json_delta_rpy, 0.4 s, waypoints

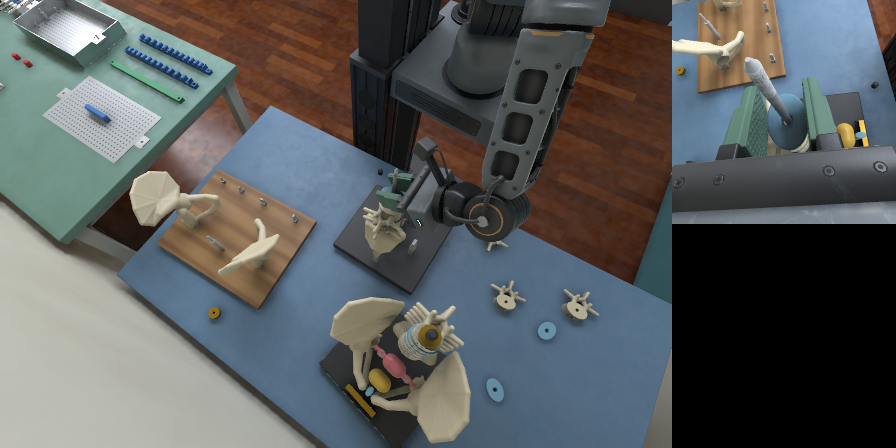R 101 -404 324, -87 -9 -48, -10 100 0, 31. Base. Camera 248 -677 868, -31 27 -91, 77 63 -7

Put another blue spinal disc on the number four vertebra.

{"arm": {"position": {"x": 1.7, "y": -1.3, "z": -32.3}, "rotation": {"roll": -0.1, "pitch": -0.6, "yaw": 0.4}, "grip": 0.00}, "base": {"forward": 0.1, "left": 0.0, "turn_left": 0.0}}
